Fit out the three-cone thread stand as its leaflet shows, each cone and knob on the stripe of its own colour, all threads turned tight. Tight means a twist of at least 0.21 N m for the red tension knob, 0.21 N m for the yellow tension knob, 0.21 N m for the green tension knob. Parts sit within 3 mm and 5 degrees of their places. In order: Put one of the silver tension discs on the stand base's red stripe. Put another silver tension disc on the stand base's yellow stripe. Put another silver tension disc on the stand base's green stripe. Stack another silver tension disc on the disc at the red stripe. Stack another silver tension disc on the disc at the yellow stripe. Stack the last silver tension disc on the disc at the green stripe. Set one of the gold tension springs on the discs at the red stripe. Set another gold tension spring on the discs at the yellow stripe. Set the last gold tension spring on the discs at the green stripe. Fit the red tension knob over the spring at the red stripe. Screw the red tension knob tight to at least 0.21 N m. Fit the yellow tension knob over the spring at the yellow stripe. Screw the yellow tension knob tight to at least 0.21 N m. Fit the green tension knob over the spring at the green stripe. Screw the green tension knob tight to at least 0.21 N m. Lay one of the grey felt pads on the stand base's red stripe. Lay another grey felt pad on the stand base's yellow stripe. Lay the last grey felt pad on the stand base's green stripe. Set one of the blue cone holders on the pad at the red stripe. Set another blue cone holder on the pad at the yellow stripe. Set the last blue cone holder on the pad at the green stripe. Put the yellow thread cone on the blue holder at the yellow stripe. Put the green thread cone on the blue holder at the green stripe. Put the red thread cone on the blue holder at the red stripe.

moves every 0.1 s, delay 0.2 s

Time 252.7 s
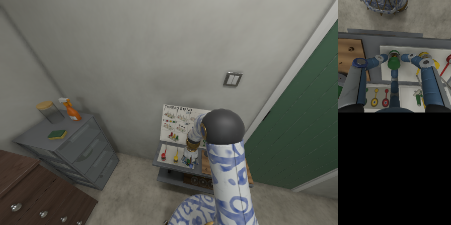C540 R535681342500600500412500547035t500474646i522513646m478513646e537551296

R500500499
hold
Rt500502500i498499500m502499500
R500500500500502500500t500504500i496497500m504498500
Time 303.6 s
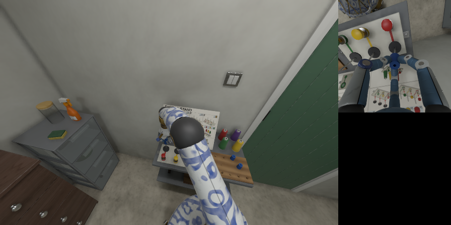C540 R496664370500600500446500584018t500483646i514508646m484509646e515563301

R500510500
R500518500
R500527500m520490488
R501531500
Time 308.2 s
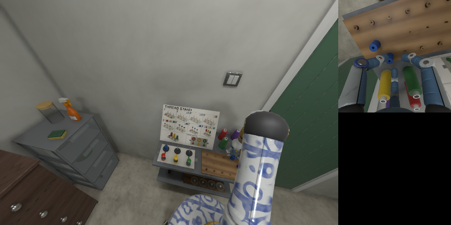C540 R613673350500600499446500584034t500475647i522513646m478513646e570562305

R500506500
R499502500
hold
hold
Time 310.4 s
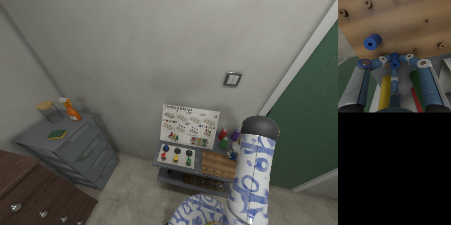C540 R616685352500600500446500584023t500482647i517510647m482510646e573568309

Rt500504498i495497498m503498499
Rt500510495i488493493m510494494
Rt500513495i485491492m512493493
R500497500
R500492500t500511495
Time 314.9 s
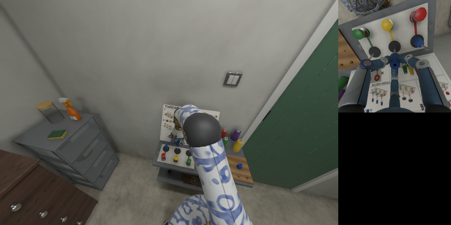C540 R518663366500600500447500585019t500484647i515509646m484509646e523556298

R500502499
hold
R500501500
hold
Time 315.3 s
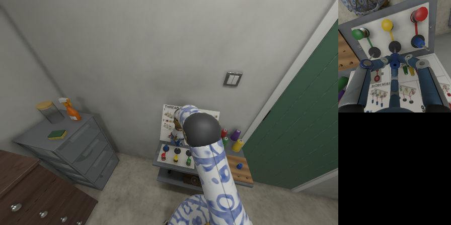C540 R518664366500600500447500585019t500484647i515509646m484509646e523556298

hold
hold
R500506500i488490493
R500514500
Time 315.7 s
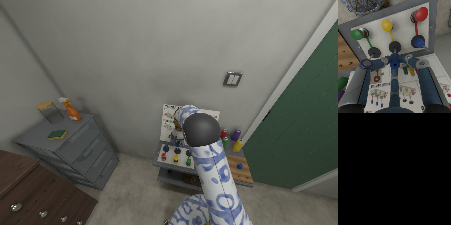C540 R518664366500600500447500585019t500484647i515509646m484509646e523556298

R500523500
R500529500
R500530500
R500527500500500500500
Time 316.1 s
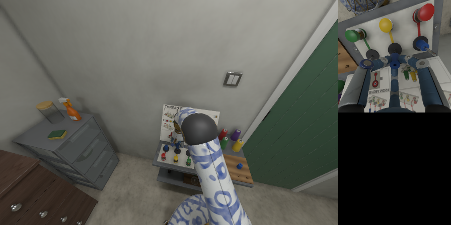C540 R518673366500600500447500585019t500484647i516509646m484509646e522560302

R501519499t501512494i486489492m513491493
R501511500t501511495i488490493m511492494
R500504500
hold
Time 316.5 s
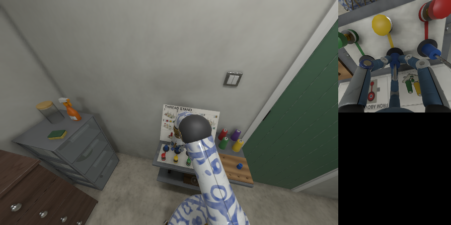C540 R518682366500600500447500585019t500484647i516509646m484509646e521565306

hold
hold
R500500500500499500500t500506498i494495497m506496497
Rt500501500i499500500m501500500
R500499500500499500500t500499500i501500500m499500500
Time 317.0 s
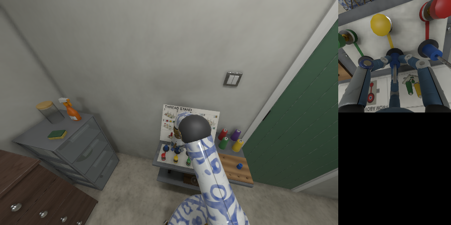C540 R518682366500600500446500584019t500484647i516509646m484509646e521565306

R500497499500499500500t500499500i501501500m499501500
R502492497t500498499i502501499m498501499
R504487494t500497499i502501499m498501499
R512481483t500493500i505502500m494503500
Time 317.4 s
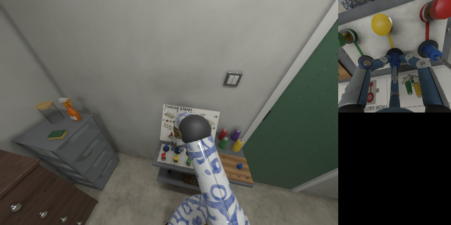C540 R518681366500600500445500584023t500482647i517510647m482510646e522563305

R520476474t500494500
R529475469i502501500m497501501e514472473
R535478469m501500501
R541485472
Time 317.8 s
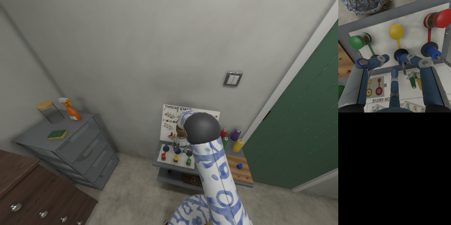C540 R524673357500600501445499584034t500476647i522512647m477513646e526553296

R547491478
R550497485
R551502490
R552506493
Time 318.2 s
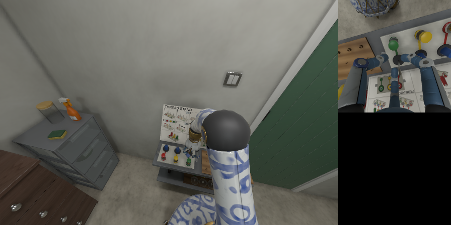C540 R543667347500600501445499584034t500475647i521512646m479513647e536546290

R553508495
R552507495
R552505493500501500500e521505508
R552504492
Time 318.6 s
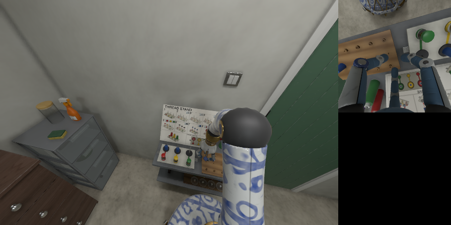C540 R566670344500600500445500584033t500475647i521512646m479513647e547548293

R552504493
R552505494
R552505494
R552506494
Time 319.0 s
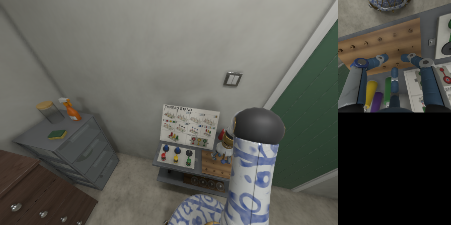C540 R588672340500600500446500584033t500475647i521512646m479513647e558551296

R551506494
R547506494
R540506495
R526506497
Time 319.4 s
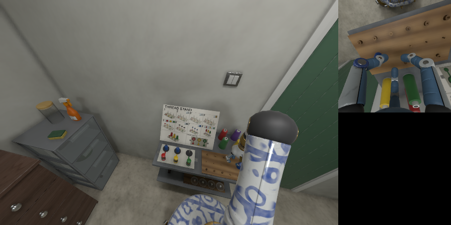C540 R611674338500600500446500584033t500475647i521512646m479513647e570556298

R512506499
R503504500
hold
R500500500
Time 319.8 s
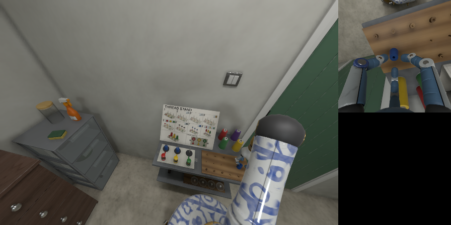C540 R621677336500600500446500584033t500475647i521512646m479513647e575559299

hold
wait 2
R500504500
R500509499
R501514499e502508507
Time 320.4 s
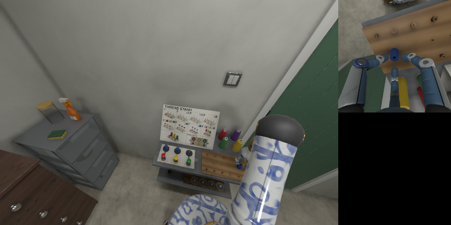C540 R621677337500600500446500584033t500475647i521512646m479513647e575559299

R500515499
R500512500
R500508500
hold
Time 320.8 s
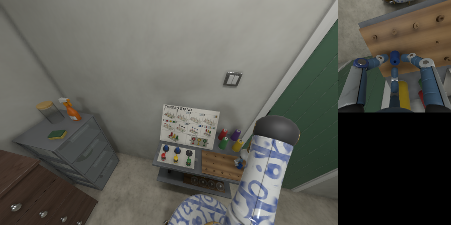C540 R621683336500600500446500584033t500475647i521512646m479513647e577562302

hold
hold
Rt500503500i498499500m503498500
Rt500505500i496498500m505497500
Rt500505500
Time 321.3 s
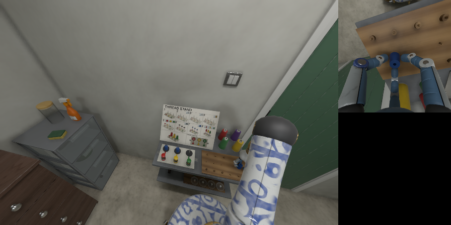C540 R621685336500600500446500584033t500476647i521512646m479512647e577563302

Rt500505500i496498500m505497499
Rt500505500i496498500m505497499
Rt500505500i496498500m505497500
Rt500503499i497498499m503498499
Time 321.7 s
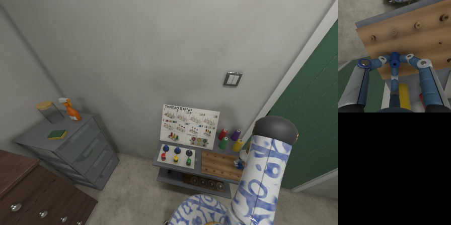C540 R621685336500600500446500584021t500482647i517510647m485509647e577563302

Rt500508496i490494494m510493494
Rt500513493i483490490m517489489
Rt500515492i482489489m519489488
Rm518490489
R500494500
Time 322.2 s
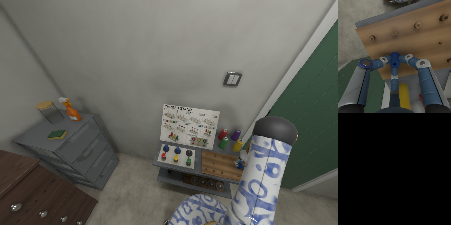C540 R621685336500600500446500584018t500483646i515509646m486508646e577563302

R498489500m517489489
R487487503
R474487508
R462486512
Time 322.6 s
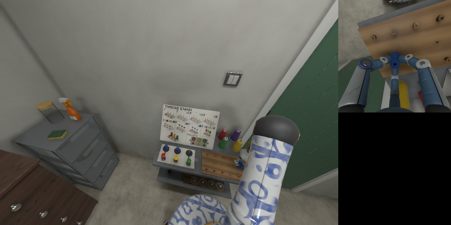C540 R619681337500600500446500584018t500483646i516509646m486509646e574560301

R454486513
R451486514
R450486515
R450486516
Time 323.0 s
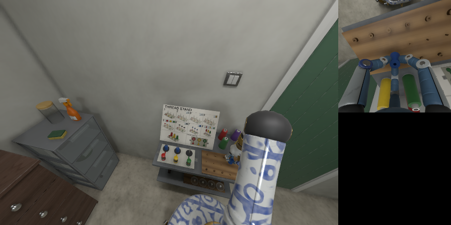C540 R600675343501600500446500584018t500483646i516509646m486509646e563554299

R450486515e469493496
R450487515
R450487516
R451487516
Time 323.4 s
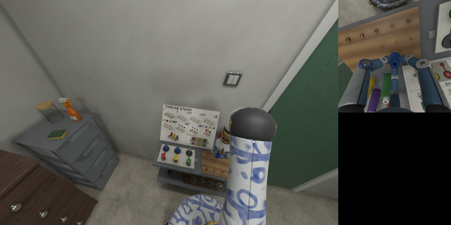C540 R578669349500600500446500584018t500483646i516509646m486509646e550551297

R451487516
R451487516
R451488516500500500500
R455490514
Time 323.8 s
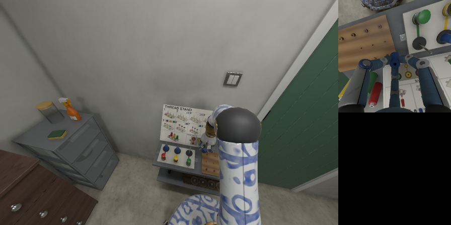C540 R556663356500600500446500584018t500483646i516509646m486509646e540550295

R462493512
R477498508
R490502503
hold
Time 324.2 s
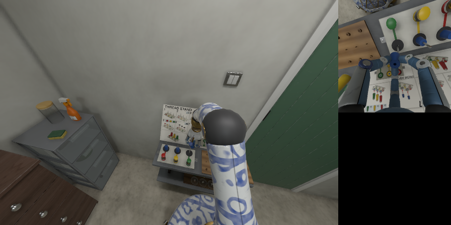C540 R540660361501600500446500584018t500483646i516509646m486509646e533551296

R500501500
hold
hold
hold
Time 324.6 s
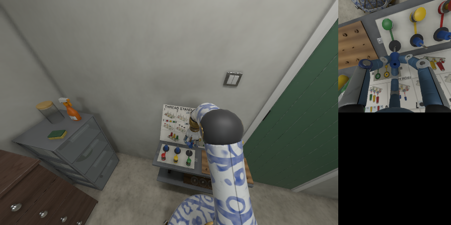C540 R539661362500600500446500584018t500483646i516509646m486509646e533551296

hold
R501500500
R501502500
hold
R500502500
R500502500
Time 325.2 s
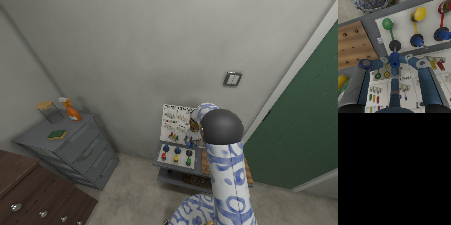C540 R540662362500600500446500584018t500483646i516509646m486509646e533551296

R500502500
R500502500
R500502500
R500502500
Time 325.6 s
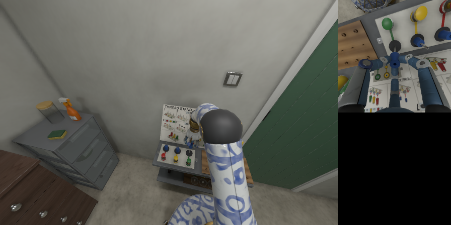C540 R540663362500600500446500584018t500483646i516509646m486509646e533552297

R500502500
hold
hold
hold
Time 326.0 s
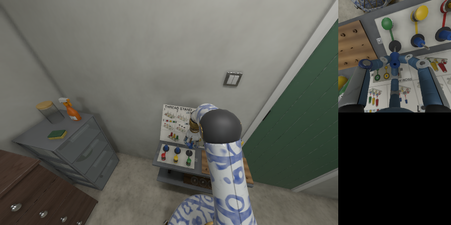C540 R540663362500600500446500584018t500483646i516509646m486509646e533552297

R500507500
R500515500e495506507
R500524500
R500529500
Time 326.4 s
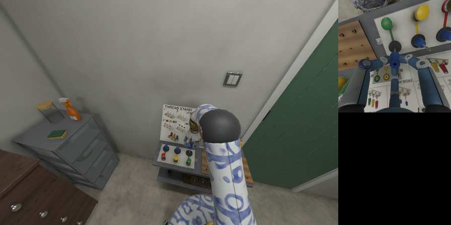C540 R540667362500600500446500584018t500483646i516509646m486509646e532554299

R501530500
R500527499
R500518499
R501510500
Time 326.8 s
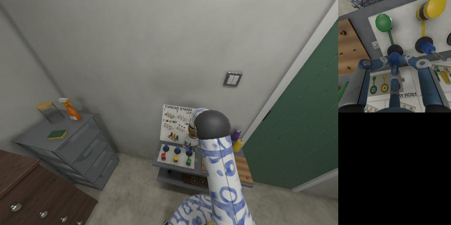C540 R540679362500600500446500584018t500483646i516509646m486509646e532559305

R500504500
R500501500m516490490
hold
hold
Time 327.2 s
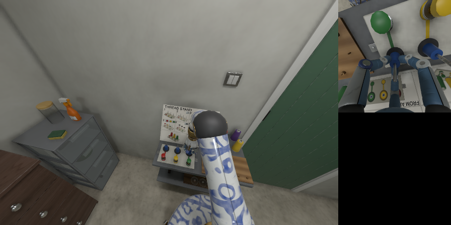C540 R540682362500600500446500584018t500483646i516509646m486509646e532561306

Rt500511495i487492493m512492493
R500499500500499500500t500504498i495497498m504497498
Rt500499500i501500500m499500500
R500498500500499500500t500499500i501501500m499501500
R500491500t500498500i501501500m499501500
R501481500t500498500i502501500m498501500
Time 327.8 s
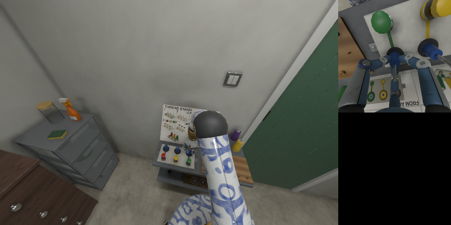C540 R540682362500600500445500584021t500482647i517510646m485509646e532561306

R505468502t500494500i505503500m495503500
R511460505t500489500i510505500m490505500
R524465509t500485500i513507500m486507500
R535476512t500489500i509505500m489506500
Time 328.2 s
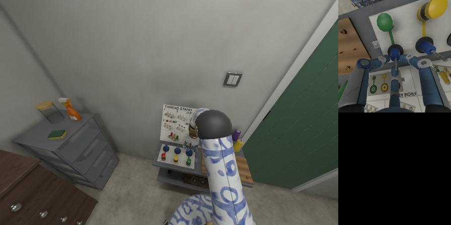C540 R541672362500600500445500583029t500477647i520512646m482511646e534555301

R545486512
R550492510e519506509
R553496507500501500500i501501500
R554497505
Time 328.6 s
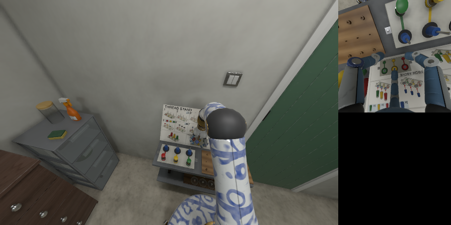C540 R558662367500600500445500583054t500465647i530517646m470518646e542555302

R554498504
R553497504
R553497504
R554497504
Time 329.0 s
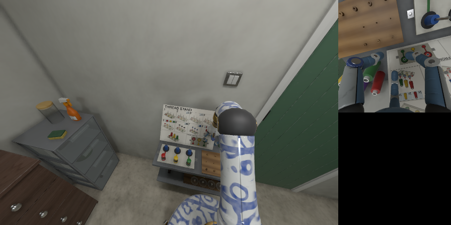C540 R581661369500600500445500584055t500464647i531518647m469518646e553558306

R554498504
R553498504501501500500
R554498504e528520509
R553498504
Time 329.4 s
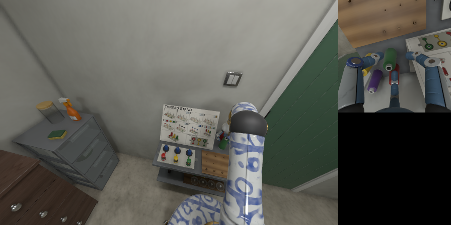C540 R604659371500600500446500584055t500464647i531518647m469518646e566565309

R549499503
R542500502
R527503502
R512505502
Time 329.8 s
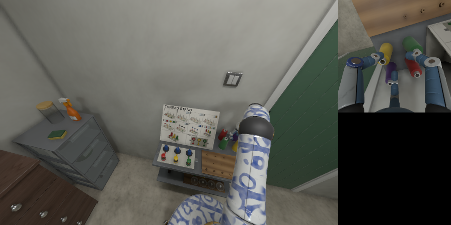C540 R626659372500600500446500584056t500464647i531518647m469518646e578576312

R503504501
hold
hold
R500499500
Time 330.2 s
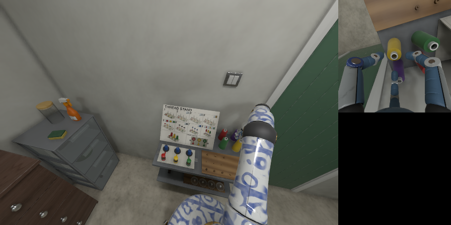C540 R632661373500600500446500584056t500464647i531518647m469518646e581578312

hold
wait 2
R500507498
R500514497
R500521498
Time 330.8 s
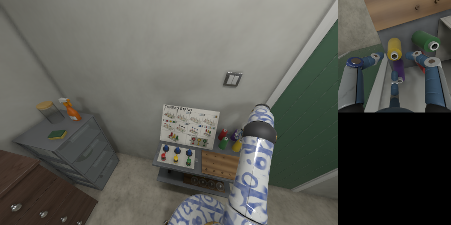C540 R632661373500600500446500584056t500464647i531518647m469518646e581578312

R500523499
R500519499
R499511499
R499505499
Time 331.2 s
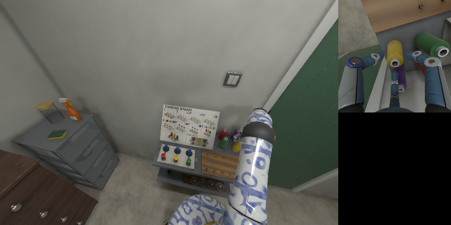C540 R632670372500600500446500584056t500464647i531518647m469518646e581581314

hold
hold
hold
Rt500505500i496498500m504498500
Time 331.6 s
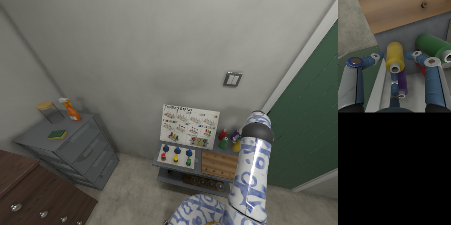C540 R632672372500600500446500584055t500464647i531518647m469518646e581581314

hold
Rt500505500i496498500m504498500
Rt500505500i496497500m504497500
Rt500505500i496497500m504497500
Rt500505500i496498500m504498500
Rt500505500i496498500m504498500
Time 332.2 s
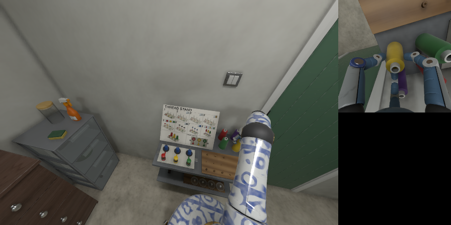C540 R632672372500600500446500584043t500471647i526515646m474515646e581581314

Rt500500499i500501500m504498500
Rt500503499i497498499m503498499
Rt500507497i491494496m508495496
Rt500509497i489493496m509495496
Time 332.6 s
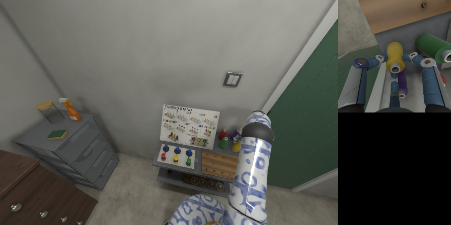C540 R632672372500600500446500584039t500473647i525515647m477514647e581581314

hold
R500497500
R500491500
R500481497
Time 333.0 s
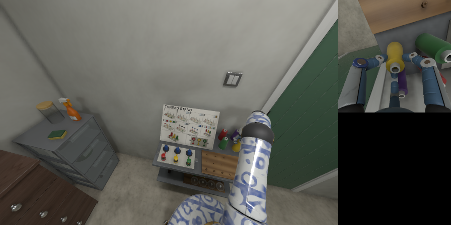C540 R632672372500600500446500584037t500474646i524514646m477513646e581581314

R500470491
R495461485
R487457482t500510496i488493495m511494495
R476460483t500511496i487492494m512493495
